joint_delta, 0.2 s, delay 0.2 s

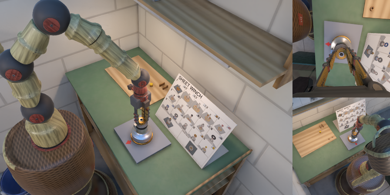R joints 14 -1 37 108 0 36 63, 459 -104 165, 0 0 -100, 98 22 0, 39. Torso joints 223. Base. Camera 128 -777 1104, 33 61 -72, 88 -47 0

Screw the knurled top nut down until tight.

R498498500502495495689486 B500500500
